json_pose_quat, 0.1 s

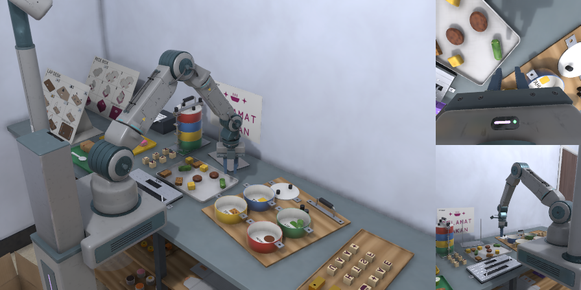R 589 -33 101, 0 0 -100, 70 -71 1, 28. Base. Camera -634 -1107 1091, 64 60 -47, 69 -73 1
{"arm": {"position": [0.589, -0.033, 0.101], "rotation": [0.003, 0.925, 0.381, 0.001], "gripper": 0.028}, "base": [0.000, 0.000, 0.000]}

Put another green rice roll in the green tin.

{"arm": {"position": [0.591, 0.003, 0.080], "rotation": [-0.002, 0.921, 0.389, 0.003]}}
